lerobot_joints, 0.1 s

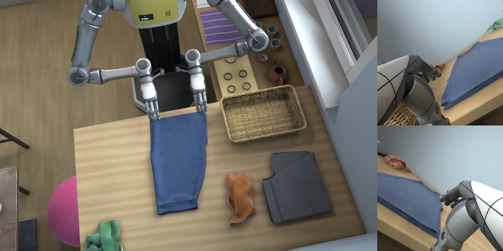R joints 28 38 -79 124 -39 -88 90, 513 -87 49, 57 0 -82, 82 1 57, 104, tips 9 -11 133, 25 112 135, 7 113 136, -11 113 132. L joints 31 46 -84 127 -37 -88 97, 512 127 49, 56 0 -83, -83 0 -56, 104, tips 9 10 133, 25 -110 136, 7 -112 135, -11 -113 132. Torso joints 713. Base. Camera 1225 4 1534, -38 4 -92, 18 98 -4
{"right_j1.pos": 28.0, "right_j2.pos": 37.5, "right_j3.pos": -79.1, "right_j4.pos": 124.0, "right_j5.pos": -38.5, "right_j6.pos": -88.3, "right_j7.pos": 89.8, "right_grip.pos": 100, "right_thumb_x.pos": 8.7, "right_thumb_y.pos": -10.5, "right_thumb_z.pos": 132.8, "right_index_x.pos": 25.2, "right_index_y.pos": 112.3, "right_index_z.pos": 134.9, "right_middle_x.pos": 6.8, "right_middle_y.pos": 113.2, "right_middle_z.pos": 135.6, "right_ring_x.pos": -11.4, "right_ring_y.pos": 113.0, "right_ring_z.pos": 131.6, "left_j1.pos": 31.1, "left_j2.pos": 45.6, "left_j3.pos": -83.5, "left_j4.pos": 126.8, "left_j5.pos": -37.0, "left_j6.pos": -87.9, "left_j7.pos": 96.7, "left_grip.pos": 100, "left_thumb_x.pos": 8.8, "left_thumb_y.pos": 9.9, "left_thumb_z.pos": 133.0, "left_index_x.pos": 24.9, "left_index_y.pos": -110.0, "left_index_z.pos": 135.6, "left_middle_x.pos": 6.6, "left_middle_y.pos": -112.4, "left_middle_z.pos": 135.4, "left_ring_x.pos": -11.4, "left_ring_y.pos": -112.8, "left_ring_z.pos": 131.7, "t1.pos": 712.6, "forward.pos": 0.0, "left.pos": 0.0, "turn_left.pos": 0.0}

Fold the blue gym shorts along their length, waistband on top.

{"right_j1.pos": 27.0, "right_j2.pos": 37.6, "right_j3.pos": -80.0, "right_j4.pos": 120.9, "right_j5.pos": -40.1, "right_j6.pos": -85.9, "right_j7.pos": 92.4, "right_grip.pos": 100, "right_thumb_x.pos": 8.9, "right_thumb_y.pos": -10.6, "right_thumb_z.pos": 132.8, "right_index_x.pos": 24.8, "right_index_y.pos": 111.7, "right_index_z.pos": 135.4, "right_middle_x.pos": 6.9, "right_middle_y.pos": 113.3, "right_middle_z.pos": 135.6, "right_ring_x.pos": -11.4, "right_ring_y.pos": 113.1, "right_ring_z.pos": 131.6, "left_j1.pos": 30.0, "left_j2.pos": 45.2, "left_j3.pos": -84.4, "left_j4.pos": 123.5, "left_j5.pos": -38.7, "left_j6.pos": -85.7, "left_j7.pos": 99.0, "left_grip.pos": 100, "left_thumb_x.pos": 9.2, "left_thumb_y.pos": 9.9, "left_thumb_z.pos": 133.0, "left_index_x.pos": 25.0, "left_index_y.pos": -112.2, "left_index_z.pos": 135.4, "left_middle_x.pos": 6.6, "left_middle_y.pos": -113.2, "left_middle_z.pos": 135.3, "left_ring_x.pos": -11.4, "left_ring_y.pos": -113.0, "left_ring_z.pos": 131.7, "t1.pos": 713.2, "forward.pos": 0.0, "left.pos": 0.0, "turn_left.pos": 0.0}
